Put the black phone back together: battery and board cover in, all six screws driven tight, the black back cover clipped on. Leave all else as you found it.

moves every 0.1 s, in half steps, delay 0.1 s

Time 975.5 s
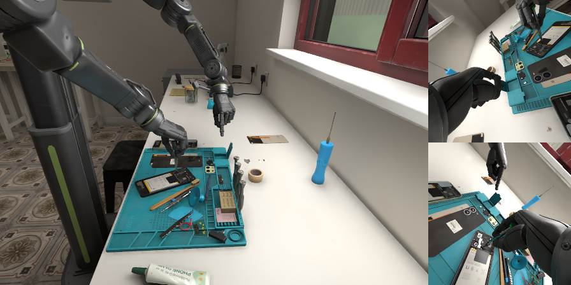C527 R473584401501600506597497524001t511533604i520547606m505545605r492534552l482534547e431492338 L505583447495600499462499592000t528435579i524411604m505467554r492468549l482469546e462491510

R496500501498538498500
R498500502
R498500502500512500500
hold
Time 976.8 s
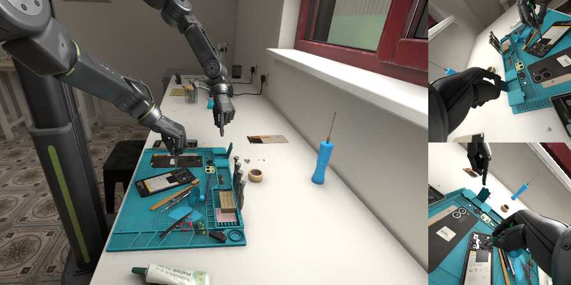C527 R473582401502600506599497512001t511532604i520547606m505545605r492534552l482534547e430492338 L505583447495600499462499592000t528435579i524411604m505467554r492468549l482469546e462491510

R498498502500438500500
R498498502500430500500
R498498500500422500500
R498498500500414500500
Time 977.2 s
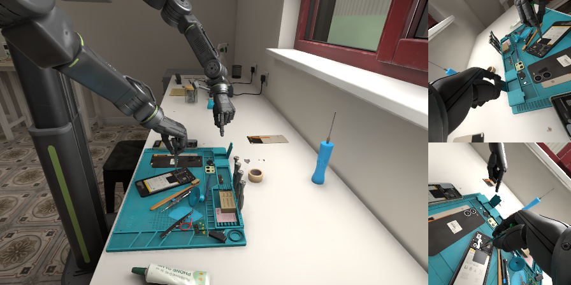C527 R473582401500600506589497545001t511532604i520547606m505545605r492534552l482534547e436487335 L505583447495600499462499592000t528435579i524411604m505467554r492468549l482469546e462491510

R498498502500406500500
R498500502502402500500
R500498502502400500500
R500498502502400500500
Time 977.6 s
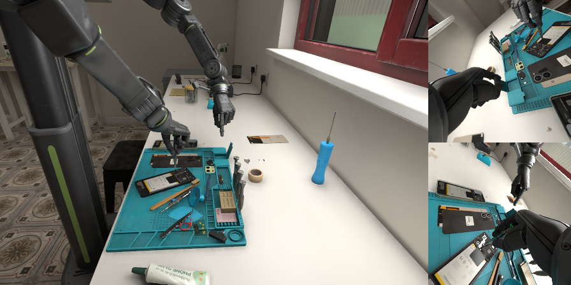C527 R472582402497600505555497583001t511532604i520547606m505545605r492534552l482534547e448481335 L505583447495600499462499592000t528435579i524411604m505467554r492468549l482469546e462491510

R502496498500398500500e614464534
R501496496500394500500
R499498494498382500500
R497500493496370501500e592494561
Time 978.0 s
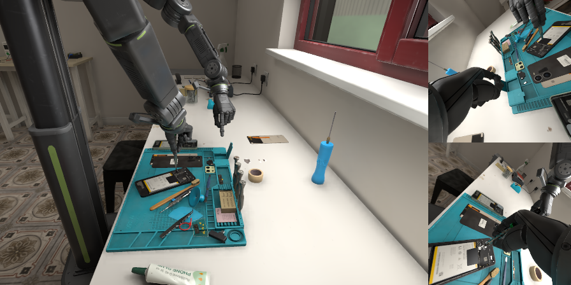C527 R473582402495600505502495600001t511532604i520547606m505545605r492534552l482534547e464477340 L506583447495600499462499592000t528435579i524411604m505467554r492468549l482469546e462491511

R499500496496358499500
R500500498496354499500
R502500498496354499500
R502500500496356499500
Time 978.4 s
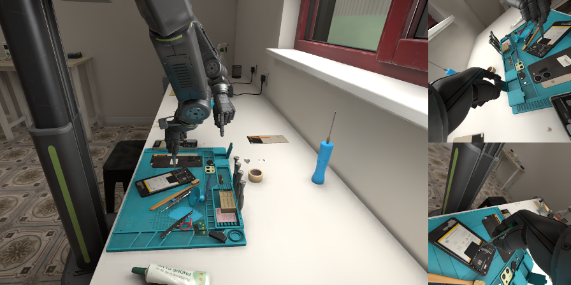C527 R472582401494600500432496573001t511532604i520547606m505545605r492534552l482534547e478478352 L506583447495600499462499592000t528435579i524411604m505467554r492468549l482469546e462491511

R502498500496362499500
R500498502498368500500
R500498502498378500500e542516580
R499500504498388500500
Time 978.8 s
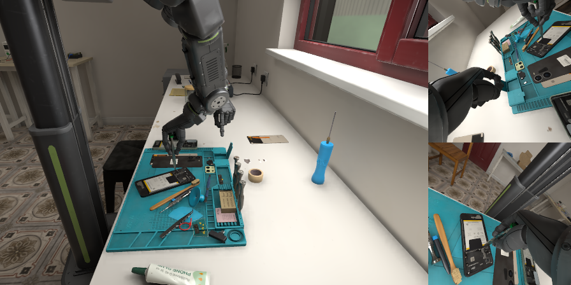C527 R472582401496600496400497506001t511532604i520547606m505545605r492534552l482534547e487480365 L506583447495600499462499592000t528435579i524411604m505467554r492468549l482469546e462491510

R499500504498398500500
R497498506498406500500
R497498504500416500500
R497498504500426498500
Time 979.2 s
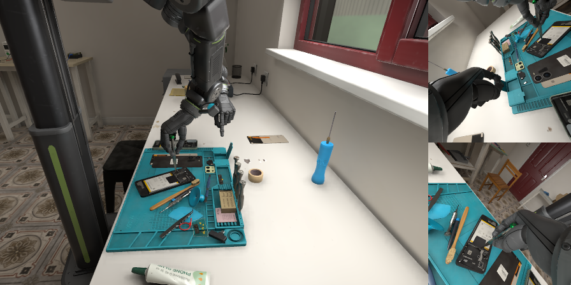C527 R473582401499600494413496452001t511532604i520547606m505545605r492534552l482534547e491481374 L506583447495600499462499592000t528435579i524411604m505467554r492468549l482469546e463491510

R497500504500432500500
R498500502500440500500
R498498502500456500500
R498498502
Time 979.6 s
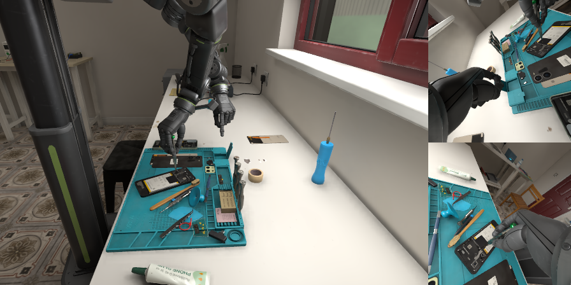C527 R473582401501600494436497423001t511532604i520547606m505545605r492534552l482534547e493482380 L506583447495600499462499592000t528435579i524411604m505467554r492468549l482469546e463491510

hold
hold
hold
hold
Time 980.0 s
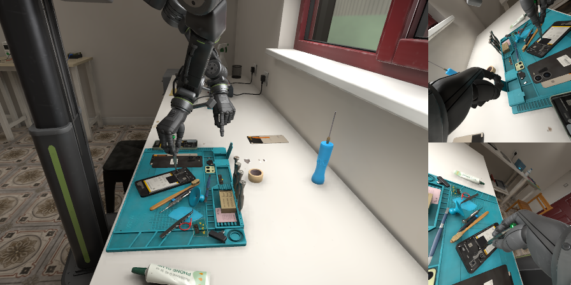C527 R473582401502600495442497419001t511532604i520547606m505545605r492534552l482534547e493482381 L506583447495600499462499592000t528435579i524411604m505467554r492468549l482469546e463491510

hold
R498502500
R498504500
R496506499
R496508501
hold
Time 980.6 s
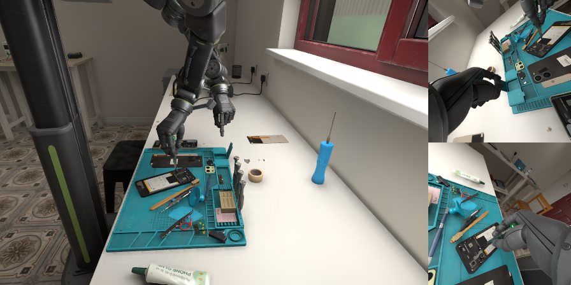C527 R473583401502600495442497419001t511532604i520547606m505545605r492534552l482534547e493482381 L506583447495600499462499592000t528435579i524411604m505467554r492468549l482469546e463491510

hold
hold
hold
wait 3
R500496500
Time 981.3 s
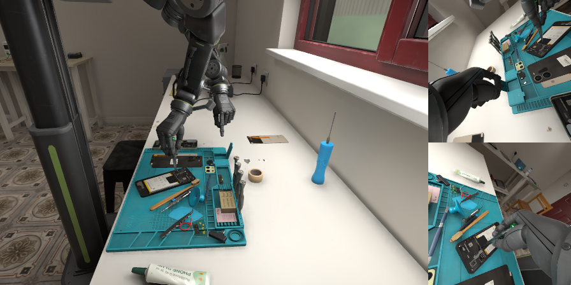C527 R472584401502600495442497419001t511533604i520547606m505545605r492534552l482534547e493483381 L505583447495600499462499592000t528435579i524411604m505467554r492468549l482469546e463491510

R500494500
hold
R498494502
hold
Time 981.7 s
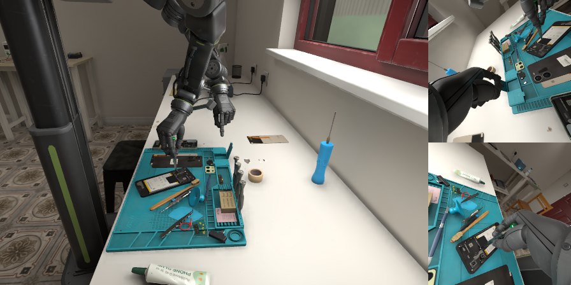C527 R473583401502600495442497419001t511532604i520547606m505545605r492534552l482534547e493482381 L506583447495600499462499592000t528435579i524411604m505467554r492468549l482469546e463491510

R498496502
hold
hold
hold
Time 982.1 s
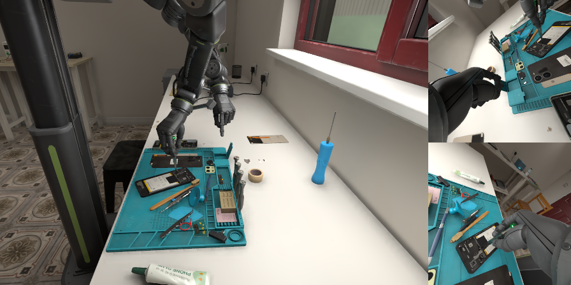C527 R473583401502600495442497419001t511532604i520547606m505545605r492534552l482534547e493482381 L506583447495600499462499592000t528435579i524411604m505467554r492468549l482469546e463491510

hold
hold
R498502500
R498506500
hold
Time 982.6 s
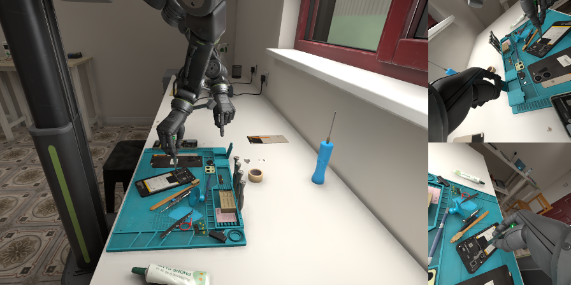C527 R473583401502600495442497419001t511532604i520547606m505545605r492534552l482534547e493482381 L506583447495600499462499592000t528435579i524411604m505467554r492468549l482469546e463491510

hold
R498500502
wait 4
R498502502
hold
hold
R498502502504500501500
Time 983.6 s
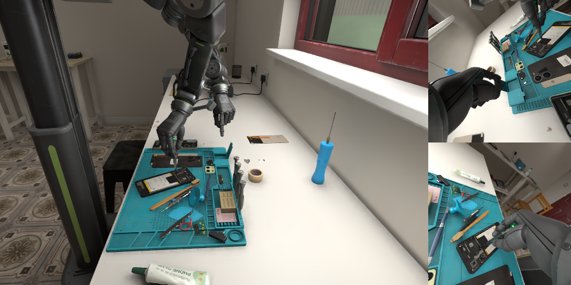C527 R473584401502600495442497419001t511533604i520547606m505545605r492534552l482534547e493483381 L505583447495600499462499592000t528435579i524411604m505467554r492468549l482469546e463491510

R499502504506500501500
R501502504508500501500
R501502504506500503500
R500502502506500503500
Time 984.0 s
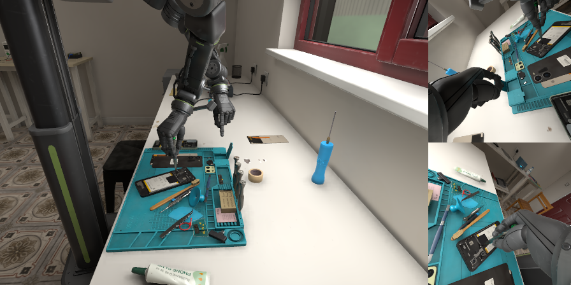C527 R473584402501600498442499419001t511533604i520547606m505545605r492534552l482534547e493482380 L505583447495600499462499592000t528435579i524411604m505467554r492468549l482469546e463491510

hold
hold
hold
hold
hold
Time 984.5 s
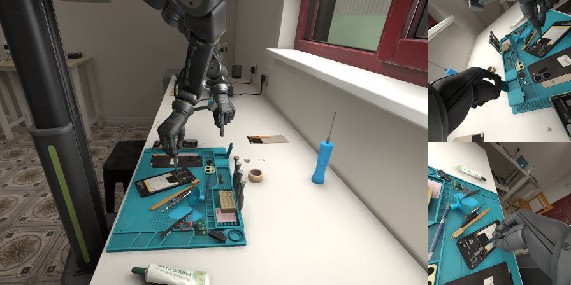C527 R473584402500600500442500419001t511533604i520547606m505545605r492534552l482534547e493482380 L505583447495600499462499592000t528435579i524411604m505467554r492468549l482469546e463491510

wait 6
R498502502500508500500
R498502502500516500500
R498502500500530500500
R500502500500542498500
R500500498500556500500
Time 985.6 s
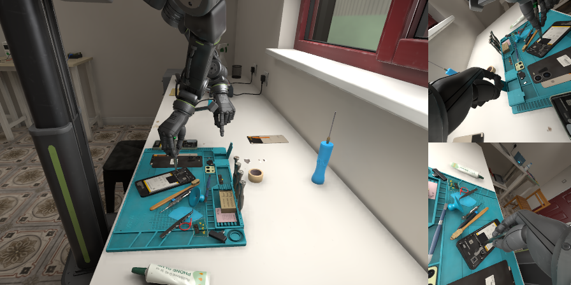C527 R473584402500600500434500425001t511533604i520547606m505545605r492534552l482534547e492482377 L505583447495600499462499592000t528435579i524411604m505467554r492468549l482469546e463491510

R498500498500568500500e488496464
R500500498500580500500
R500500500500588500500
R500502498500592500500
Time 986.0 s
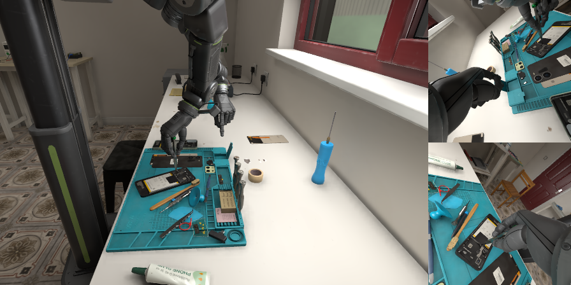C527 R473584402500600499411500454001t511533604i520547606m505545605r492534552l482534547e489481371 L506583447495600499462499592000t528435579i524411604m505467554r492468549l482469546e463491510

R500502498500592500500
R500500498500590498500
R498500498500588500500
R498500498500586500500
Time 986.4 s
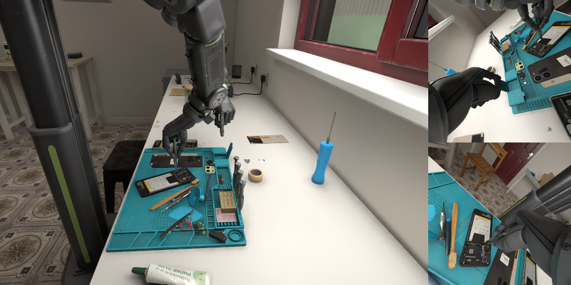C527 R473584401500600499400500502001t511533604i520547606m505545605r492534552l482534547e484481362 L505583447495600499462499592000t528435579i524411604m505467554r492468549l482469546e462491510

R498500498500584500500
R498500498500584500500
R498500498500582498500
R498502498500580498500
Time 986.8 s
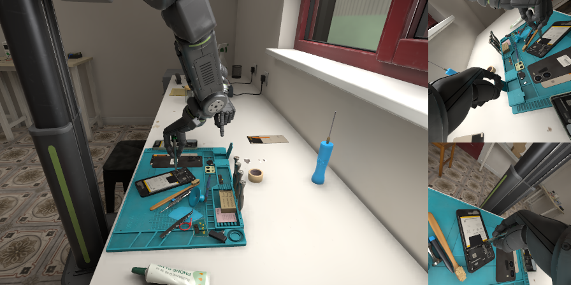C527 R473584401499600499412500547001t511533604i520547606m505545605r492534552l482534547e478480353 L505583447495600499462499592000t528435579i524411604m505467554r492468549l482469546e462491510

R498500498500578500500
R498500498500576500500
R496500497500574500500
R496500497500570500500
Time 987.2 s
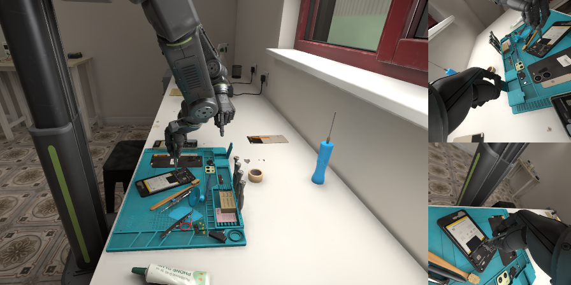C527 R474584401499600499439500579001t511533604i520547606m505545605r492534552l482534547e472479347 L505583447495600499462499592000t528435579i524411604m505467554r492468549l482469546e462491511

R496500499500568500500
R496500499500564498500
R496500499500562498500
R496500499500558500500
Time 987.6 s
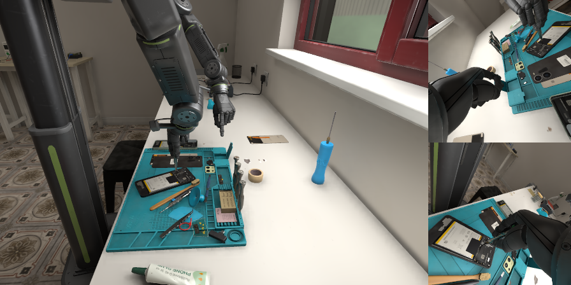C527 R473584401499600500471500596001t511533604i520547606m505545605r492534552l482534547e467478343 L505583447495600499462499592000t528435579i524411604m505467554r492468549l482469546e462491511

R496500499500556500500
R496500499500554500500
R496500499500552498500
R496500499500552500500
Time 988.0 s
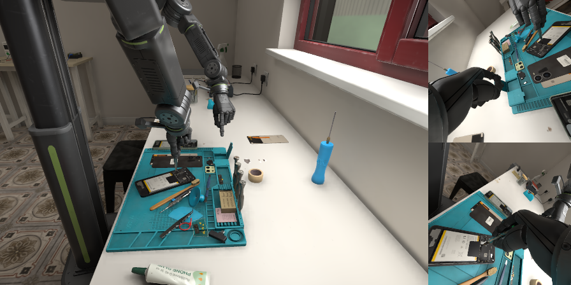C527 R473584401499600500502500600001t511533604i520547606m505545605r492534552l482534547e463478340 L505583447495600499462499592000t528435579i524411604m505467554r492468549l482469546e462491511

R496500501500552500500
R496500501500552500500
R496500499500556500500
R496500499500562500500
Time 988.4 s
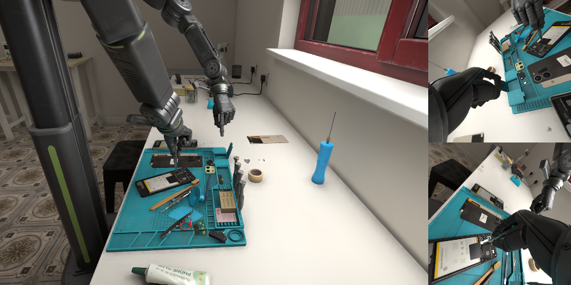C527 R473584401499600500530500596001t511533604i520547606m505545605r492534552l482534547e457479337 L505583447495600499462499592000t528435579i524411604m505467554r492468549l482469546e462491511

R496500499500570500500
R496500501498576498500
R496500501498580498500
R494500501498580498500
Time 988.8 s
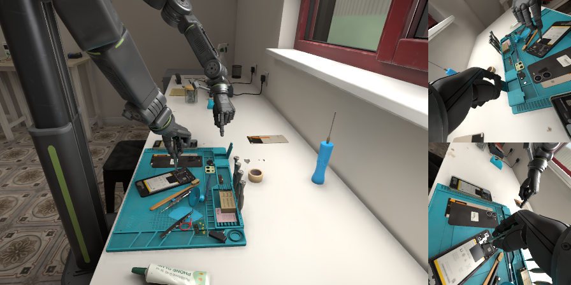C527 R473584401499600501563500578001t511533604i520547606m505545605r492534552l482534547e451482336 L505583447495600499462499592000t528435579i524411604m505467554r492468549l482469546e462491511

R494500501500578500500
R494502501500576500500
R496502501500572500500
R495500503500566500500
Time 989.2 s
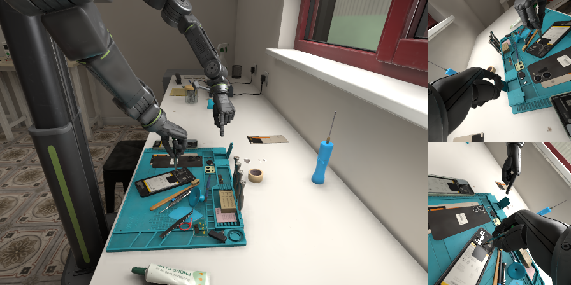C527 R472584401499600501590500544001t511533604i520547606m505545605r492534552l482534547e447487338 L505583447495600499462499592000t528435579i524411604m505467554r492468549l482469546e462491510

R495500503500558500500
R498500502498548500500
R496500501498536500500
hold
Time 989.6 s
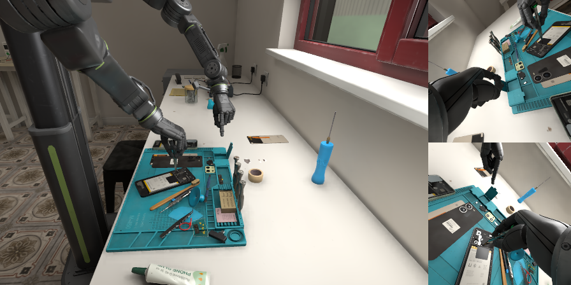C527 R472584401500600501599500515001t511533604i520547606m505545605r492534552l482534547e444491340 L505583447495600499462499592000t528435579i524411604m505467554r492468549l482469546e462491510

hold
hold
hold
R498498502
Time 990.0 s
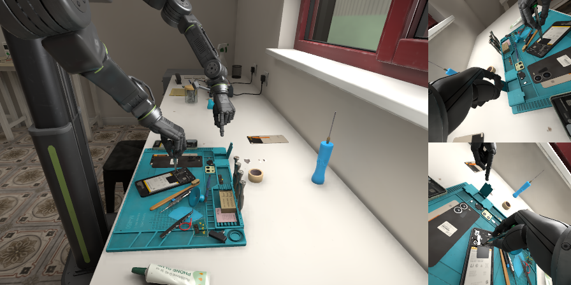C527 R472584401500600500600500508001t511533604i520547606m505545605r492534552l482534547e443492340 L505583447495600499462499592000t528435579i524411604m505467554r492468549l482469546e462491510

R500494502e508496499
R500488502e509492497
R500484500500498500500e509488495
R498488500500482500500e509482491
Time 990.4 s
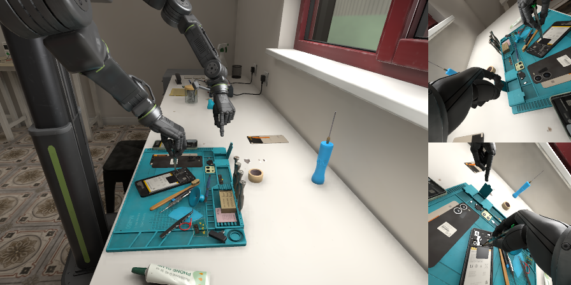C527 R472583401500600500600500508001t511533604i520547606m505545605r492534552l482534547e444491340 L506583447495600499462499592000t528435579i524411604m505467554r492468549l482469546e462491510

R496492499500464498500e512474486
R496496499500448498500
R498498498500438500500
R498500498500430500500
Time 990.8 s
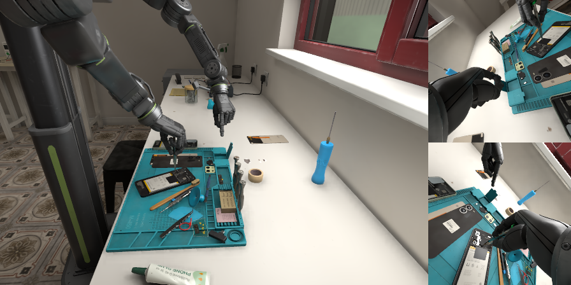C527 R472582401500600500595500532001t511533604i520547606m505545605r492534552l482534547e446487338 L505583446495600499462499592000t528435579i524411604m505467554r492468549l482469546e462491510

R500500498500424500500
R498498500500414500500
R500498500500406500500
R500498500500394500500
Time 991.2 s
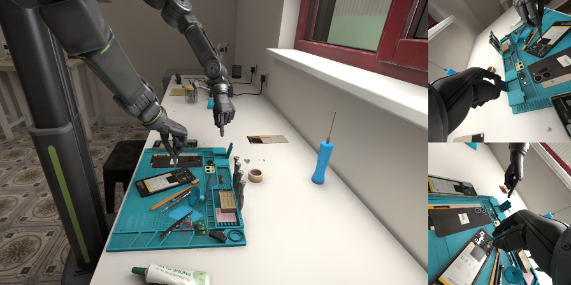C527 R472582401500600500571500570001t511533604i520547606m505545605r492534552l482534547e450481336 L505583447495600499462499592000t528435579i524411604m505467554r492468549l482469546e462491510

R500498500500386500500
R502498502502378500500
R504496503502372500500e608470545
R504496499502366500500
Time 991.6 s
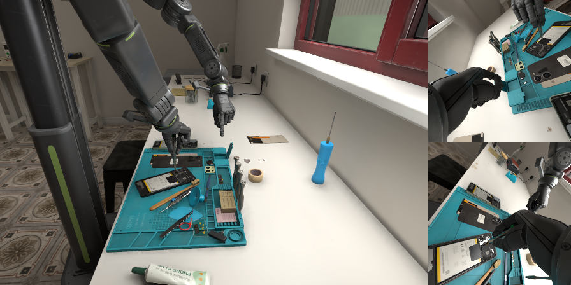C527 R472582401500600501514499599001t511533604i520547606m505545605r492534552l482534547e461477339 L505583447495600499462499592000t528435579i524411604m505467554r492468549l482469546e462491510

R503498494498358502500
R503500494496354501500
R505500497496352499500
R504498499496354499500e574512583
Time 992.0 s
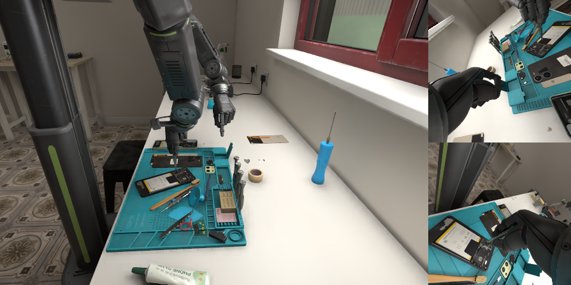C527 R473582401500600501439499579001t511533604i520547606m505545605r492534552l482534547e476475349 L506583447495600499462499592000t528435579i524411604m505467554r492468549l482469546e462491510

R504498503496356499500e560518580
R502498502496362499500
R501498504498370500500e544520578
R501498506498380500500e532524568
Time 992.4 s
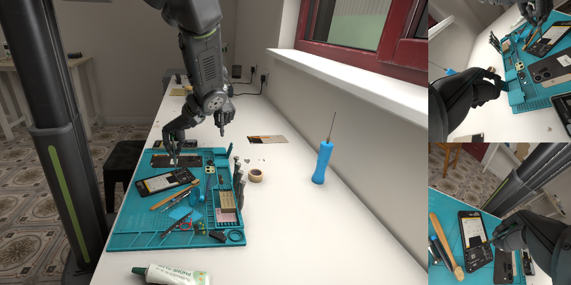C527 R473582401500600500401500514001t511533604i520547606m505545605r492534552l482534547e485477361 L506583447495600499462499592000t528435579i524411604m505467554r492468549l482469546e462491510

R499500508498388500500
R497500508498398500500
R497500506500408498500
R497498506500418498500
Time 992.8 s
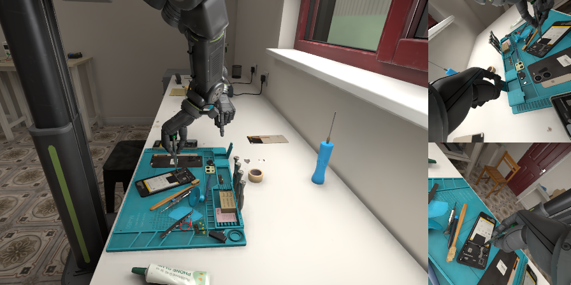C527 R473582401500600500410500457001t511533604i520547606m505545605r492534552l482534547e490480370 L505583447495600499462499592000t528435579i524411604m505467554r492468549l482469546e462491510

R497498506500426500500
R497498504498432500500
R497500504498438500500
R497500504500456500500
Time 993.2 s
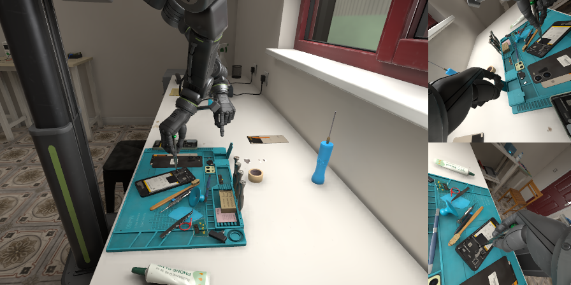C527 R473582401500600500434500425001t511533604i520547606m505545605r492534552l482534547e492481377 L506583447495600499462499592000t528435579i524411604m505467554r492468549l482469546e462491510

hold
hold
hold
hold
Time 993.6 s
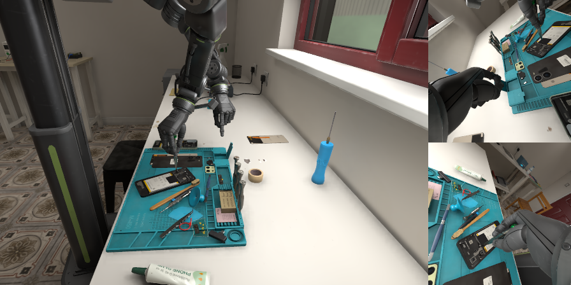C527 R473582402500600500442500419001t511533604i520547606m505545605r492534552l482534547e493481379 L506583447495600499462499592000t528435579i524411604m505467554r492468549l482469546e462491510

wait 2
R496500501496500497500
R496500499494500497500
R494502499495500495500
R496502499494500497500
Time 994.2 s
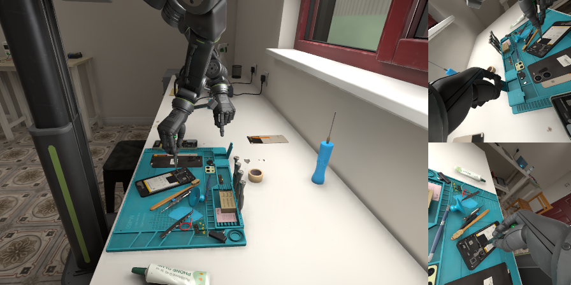C527 R473583401501600498442499419001t511533604i520547606m505545605r492534552l482534547e493481379 L506583447495600499462499592000t528435579i524411604m505467554r492468549l482469546e462491510

hold
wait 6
R498500502
R497502504
R497504504
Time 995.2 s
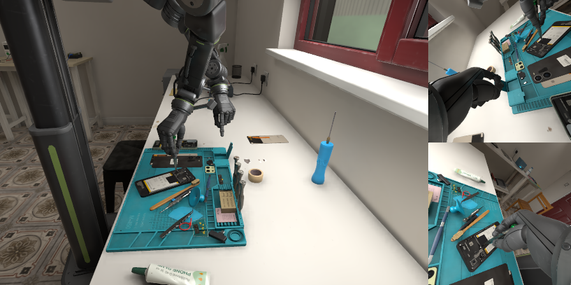C527 R473583401502600496442498419001t511533604i520547606m505545605r492534552l482534547e493482380 L506583447495600499462499592000t528435579i524411604m505467554r492468549l482469546e462491510

R497506504
hold
hold
hold
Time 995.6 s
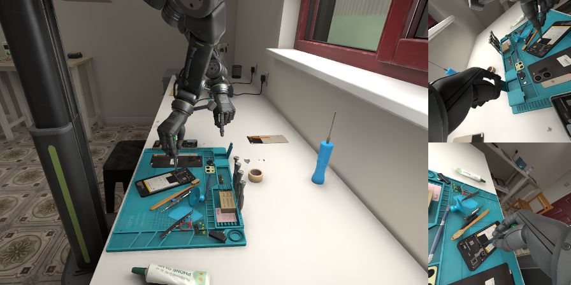C527 R473584402502600496442498419001t511533604i520547606m505545605r492534552l482534547e493483381 L506583447495600499462499592000t528435579i524411604m505467554r492468549l482469546e462491510

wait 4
R498500500
R498502500
R498504500
hold
R498504500500508500500
